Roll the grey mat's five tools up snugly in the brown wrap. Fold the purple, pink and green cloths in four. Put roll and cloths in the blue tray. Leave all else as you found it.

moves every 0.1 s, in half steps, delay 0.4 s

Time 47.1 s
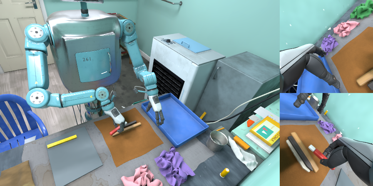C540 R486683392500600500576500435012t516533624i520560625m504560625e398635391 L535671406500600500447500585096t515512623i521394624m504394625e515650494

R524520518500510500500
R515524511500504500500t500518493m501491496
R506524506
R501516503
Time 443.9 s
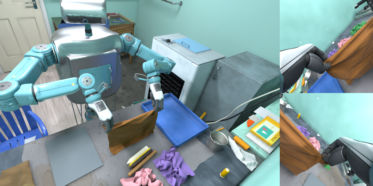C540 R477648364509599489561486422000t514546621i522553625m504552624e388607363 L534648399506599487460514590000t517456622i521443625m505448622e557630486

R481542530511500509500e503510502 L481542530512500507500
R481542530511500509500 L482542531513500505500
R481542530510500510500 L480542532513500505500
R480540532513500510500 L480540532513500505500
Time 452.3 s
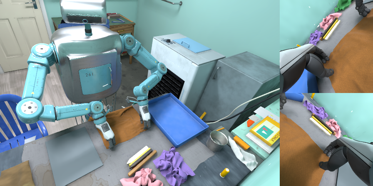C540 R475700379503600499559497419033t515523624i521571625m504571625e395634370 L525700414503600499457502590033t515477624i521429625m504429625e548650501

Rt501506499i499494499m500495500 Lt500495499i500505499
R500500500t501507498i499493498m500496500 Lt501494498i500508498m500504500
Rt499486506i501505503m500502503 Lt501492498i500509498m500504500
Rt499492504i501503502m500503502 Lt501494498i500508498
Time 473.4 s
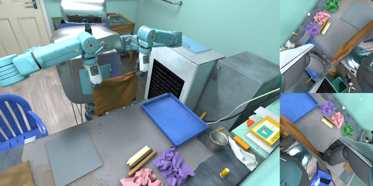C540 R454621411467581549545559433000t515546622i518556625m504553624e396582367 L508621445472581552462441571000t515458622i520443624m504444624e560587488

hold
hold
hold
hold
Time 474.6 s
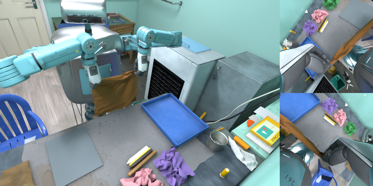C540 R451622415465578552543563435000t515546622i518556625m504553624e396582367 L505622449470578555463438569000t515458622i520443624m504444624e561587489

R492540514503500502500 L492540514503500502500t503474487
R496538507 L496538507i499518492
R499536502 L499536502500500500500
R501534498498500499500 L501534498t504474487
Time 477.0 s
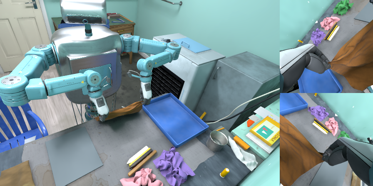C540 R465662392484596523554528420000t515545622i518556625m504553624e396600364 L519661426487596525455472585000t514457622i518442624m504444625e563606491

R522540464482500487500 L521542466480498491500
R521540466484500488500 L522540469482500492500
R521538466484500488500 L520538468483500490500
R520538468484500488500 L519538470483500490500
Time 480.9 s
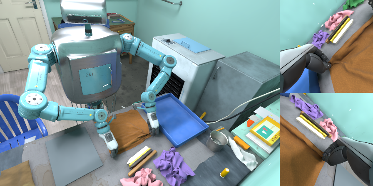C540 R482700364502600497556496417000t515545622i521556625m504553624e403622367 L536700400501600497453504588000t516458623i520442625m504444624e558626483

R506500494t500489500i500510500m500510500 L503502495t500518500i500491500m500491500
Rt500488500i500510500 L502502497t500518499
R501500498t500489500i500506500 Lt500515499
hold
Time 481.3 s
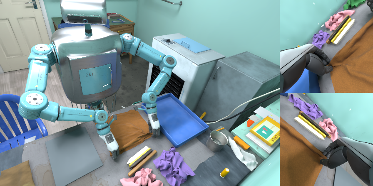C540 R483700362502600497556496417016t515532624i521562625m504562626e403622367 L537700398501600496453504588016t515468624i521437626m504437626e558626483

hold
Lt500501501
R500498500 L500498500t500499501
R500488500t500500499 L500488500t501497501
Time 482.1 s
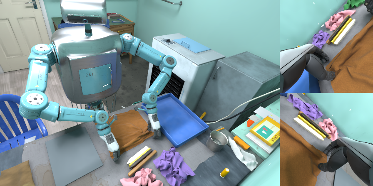C540 R484699362502600497556496417039t515517624i521572625m504572625e404622367 L538699397501600497453503588043t515486624i521428626m504428625e558626482

R515464497t500485500i500515500m500515500 L506456506500512500500
R526464499500494500500 L508456511500520500500
R537468500500492500500e526476503 L509460517502528501500
R544474499500492500500 L513466519502534501500
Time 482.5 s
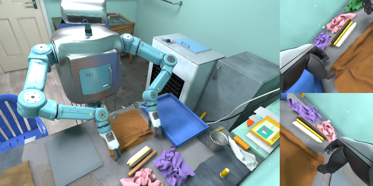C540 R484695361502600497556496417056t515511624i521582626m504582625e403619366 L538695397501600496454504589047t515485625i521423626m504423626e559624483

R547480499500492500500 L516470520500536500500
R551488499500492500500 L518476521500534500500
R556494499500492500500 L523478524500534500500
R563500499500492500500 L530482528500534500500
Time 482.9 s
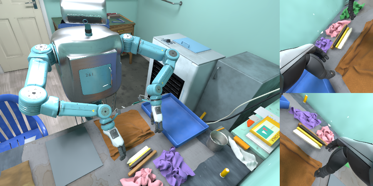C540 R490687361502600497560496420086t515496624i521597626m504597625e406615366 L539685400501600497469503595046t516484624i521423626m504423626e561617488

R566504496500494500500 L535484531500534500500
R569510495500494500500 L537486532500534500500
R566512496500494500500e559512538 L538490531500530500500
R557512497498496499500e549510535 L532494525500524500500
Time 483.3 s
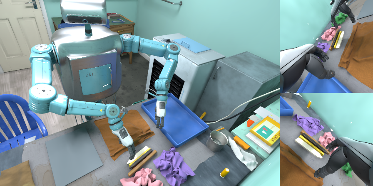C540 R500684361502600498564497423086t515496624i521597626m504597625e414614369 L543680404500600497491503600046t516484624i521423626m504423626e563611496

R540512498498496499500e534510529 L523498520500518500500
R519508499 L510500510
R505500498
hold
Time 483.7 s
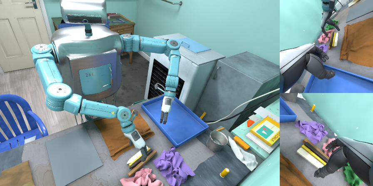C540 R516686360502600498567497426086t515496624i521597626m504597625e426616375 L551677411499600496517504599046t516484624i521423626m504423626e564607504

hold
R505504496t500505500i500497500m500496500 L500500500
R511506492502502501500t500510500i500492500m500491500
R514506492503502502500t500512500i500489500m500488500
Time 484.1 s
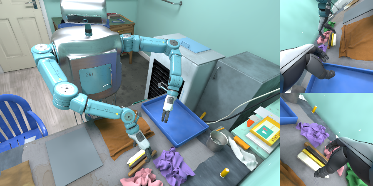C540 R519687360502600498568497427086t515496624i521597626m504597625e432618379 L554677413499600496522504597046t516484624i521423626m504423626e564607506

R513508493t500505500i500490500m500495500
R512510495502500501500t500505500i500497500m500495500e514520517
R510512494502500501500t501500500i500501500m501500500e514522517
R507514495t501508500i500497500m500497500e512520516
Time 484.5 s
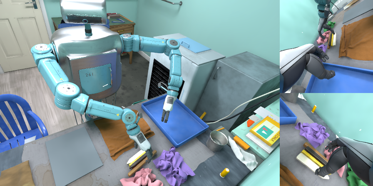C540 R521688359502600498568498427073t515503624i521591626m504591625e433618381 L554677413499600496522504597046t516484624i521423626m504423626e564607506

R505514496t500502500i500499500e508518511
R501518498t500506500i500497500m500497500e507518508
R500518500500500500500t500499500i500499500m500499500e504518509
R500518500e504518509
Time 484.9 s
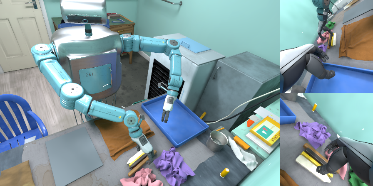C540 R523691357500600500568500427063t515508624i521586626m504586625e436622384 L554677413499600496522504597046t516484624i521423626m504423626e564607506

R500516500e504516509
R500516500e502516508
R500514500e503514506
R500514500e503512506
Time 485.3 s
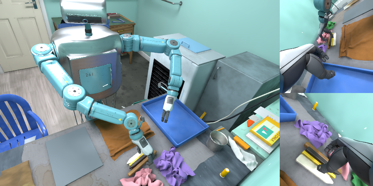C540 R524694357500600500568500427056t515512624i521583626m504583625e437625386 L554677413499600496522504597046t516484624i521423626m504423626e564607506

R502510501
R499510502
hold
hold
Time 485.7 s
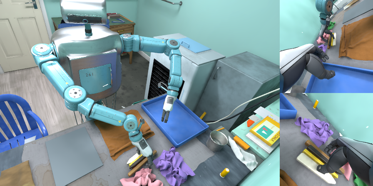C540 R523697357500600500568500426057t515511624i521583626m504583625e437629388 L554677413499600496522504597046t516484624i521423626m504423626e564607506

hold
R497508501t500496501i500503500m500503500
R496508503
R495510504t500492500i500505500m500505500
R494510506i500502500m500502500
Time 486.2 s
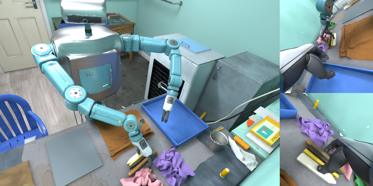C540 R524697357500600501568500427057t515511624i521583626m504583625e438629389 L553677413499600496522504597046t516484624i521423626m504423626e564607506

R492510507t501488499i500505500m500506500
R493510505i500503499m500503500
R494508503t501488499i500506500m500506500
R495502504i500505500
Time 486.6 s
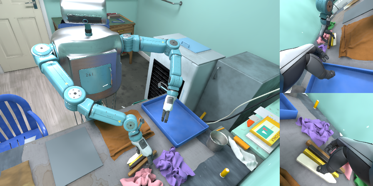C540 R523697358500600501568500427064t515508625i521587626m504587625e437629388 L554677413499600496522504597046t516484624i521423626m504423626e564607506

R498502503
R499500502t500503501
Rt499506501m500501500
hold
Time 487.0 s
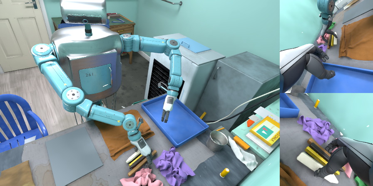C540 R522698359500600501568500427083t516495624i521593626m504593625e435630387 L554677413499600496522504597046t516484624i521423626m504423626e564607506

hold
R500502500497500498500
R499502502495500497500t500501500
R499504502496500495500e492516498
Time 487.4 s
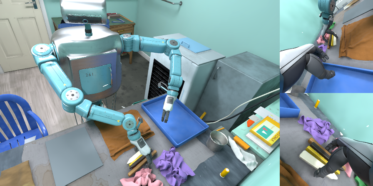C540 R522698359500600500568500427083t515497624i521595626m504595625e435630386 L554677413499600496522504597046t516484624i521423626m504423626e564607506

R499506502e492518502
R500508500
R500504500
hold
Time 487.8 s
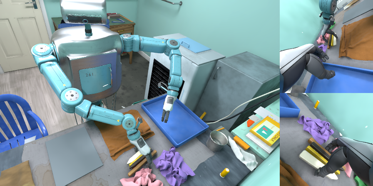C540 R522699359502600498568497427081t515498624i521595626m504595625e434630386 L554677413499600496522504597046t516484624i521423626m504423626e564607506

hold
hold
Rt500501500i500501500
Rt500505501i500498500m500498500
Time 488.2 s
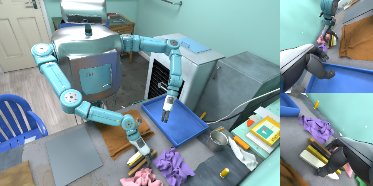C540 R522700359503600497568496427081t515499624i521595626m504595625e433633386 L554677413499600496522504597046t516484624i521423626m504423626e564607506

Rt500502500i500499500
Rt500503500m500499500
Rt500508501i500496501m500497500
Rt500515500i500491501m500495500
Rt500512500i500493500
Rt500511500i500494500m500497500
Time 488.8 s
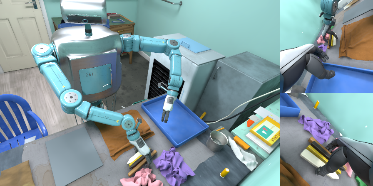C540 R521700359503600497568496427077t515501625i521594626m504593625e433633386 L554677413499600496522504597046t516484624i521423626m504423626e564607506

hold
Rt500495499i500500499m500499500
Rt500496499i500502499
Rt500503500i500499500m500498500
Rt500512500i499495501m500496500
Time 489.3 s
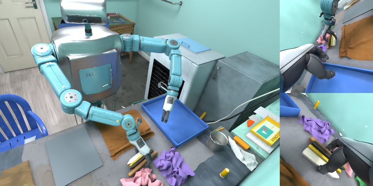C540 R521700359503600498568496427066t515508625i521589626m504590625e433633386 L554677413499600496522504597046t516484624i521423626m504423626e564607506

Rt501517499i499490500m500493499
hold
Ri500491500m500492499
Rt500511499i500494500m500494499
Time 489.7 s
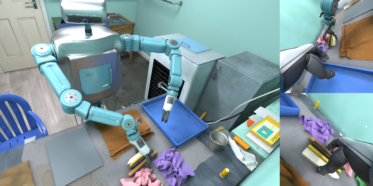C540 R521700359503600497568496427068t515507625i521590626m504590626e433633386 L554677413499600496522504597046t516484624i521423626m504423626e564607506

Rt500513499i500492500
Rt500515499i500491500m500493500
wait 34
Rt500515499
hold
hold
hold
hold
hold
hold
hold
hold
hold
hold
hold
hold
Rt499512499i500494500m501495499
Rt499514499i500493500m501494499
Rt500515499i500492500
hold
hold
Rm500493499
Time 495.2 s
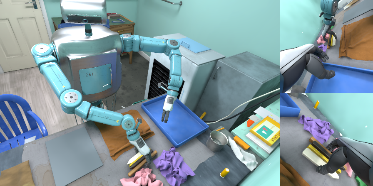C540 R521700359503600497568496427065t515508624i521588625m504588625e433633386 L554677413499600496522504597046t516484624i521423626m504423626e564607506

hold
hold
Ri500492500
hold
hold
hold
hold
hold
hold
Rt501516499
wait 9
Rt502516499
hold
Rm499494499
hold
Rm500494500
hold
hold
hold
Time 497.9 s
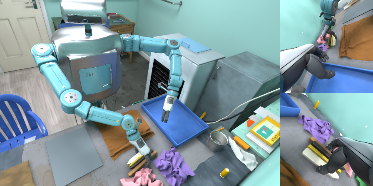C540 R521700359503600498568496427065t515508624i522588625m504588625e433633386 L554677413499600496522504597046t516484624i521423626m504423626e564607506

hold
hold
hold
hold
Rt501515499
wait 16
Rt500516499
hold
hold
hold
hold
hold
hold
hold
R500496500
R499490502
R498482503
R496478507500502500500
R490474517t501515499
R484472528500504500500
R480478539500506500500
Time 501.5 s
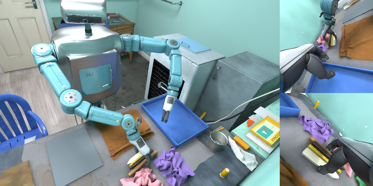C540 R521699360503600497568496427065t515508624i521588625m504588626e433632386 L554677413499600496522504597046t516484624i521423626m504423626e564607506

R475488548500506500500
R471496559500506500500e484504488
R469498567500508500500e488504493
R468498569499510502500
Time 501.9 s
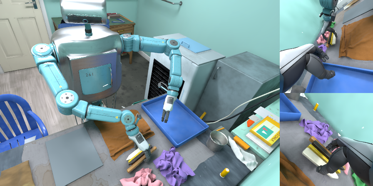C540 R519694363503600497566496425065t515508624i521588625m504588626e430631382 L554677413499600496522504597046t516484624i521423626m504423626e564607506

R467498571499510502500t501517499i499490500m500492499
R466500573502508501500
R467500571502508501500
R468500565502508501500e505512507
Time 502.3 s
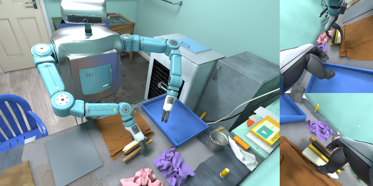C540 R515693373503600497563495423065t515508624i521588625m504588626e426632380 L554677413499600496522504597046t516484624i521423626m504423626e564607506

R469502563499506502500i500490500e507510508
R471504559499504502500e507514513
R473510556502504501500e506518515
R474514550
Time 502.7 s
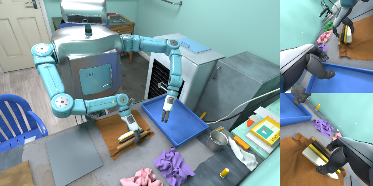C540 R507692390503600497557496418065t515508624i521588625m504588626e425636381 L554677413499600496522504597046t516484624i521423626m504423626e564607506

R476516542500502500500t500517499
R483516530
R490514517
R494514510
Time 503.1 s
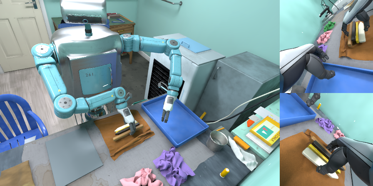C540 R500694403503600497554496416065t515508624i521588625m504588626e426639383 L554677413499600496522504597046t516484624i521423626m504423626e564607506

R495514509
hold
hold
hold
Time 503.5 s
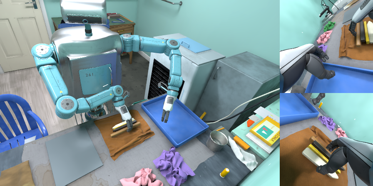C540 R497697409503600497553496415065t515508624i521588625m504588626e425642386 L554677413499600496522504597046t516484624i521423626m504423626e564608506

hold
hold
hold
hold
hold
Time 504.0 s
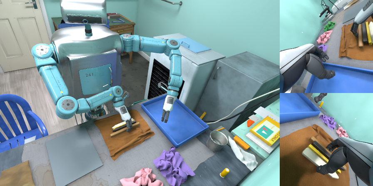C540 R496699410503600497553496415065t515508624i521588626m504588625e425643387 L554677413499600496522504597046t516484624i521423626m504423626e564608506

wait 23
R500500500
R500502500
hold
R500502500
hold
hold
Rt501517499
hold
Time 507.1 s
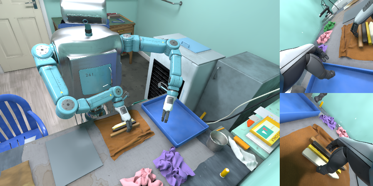C540 R496699410503600497553496415065t515508624i521588626m504588625e425644387 L554677413499600496522504597046t516484624i521423626m504423626e564608506

hold
Rt501515499i500491500m500494499
Rt500507500i500496500m500497500
R500498500t500498500i500501500m500501500
Rt500496500i500502500m500502500
Rt500496500i500502500
Rm500501500
Rt500496500i500503500m500503500
Rt500497500
